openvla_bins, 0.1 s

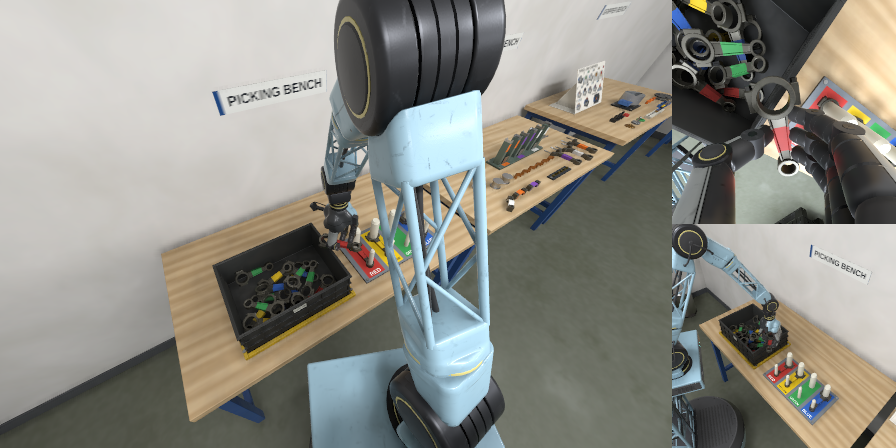R 14 60 892, 4 67 74, 46 -67 58, 19, tips 0 -25 175, 30 13 178, 0 16 178, -30 22 178. Base. Camera 1669, 0 -68 -73

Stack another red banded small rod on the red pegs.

142 123 136 128 152 152 7 128 128 128 128 128 128 128 128 128 128 128 128 128 128 128
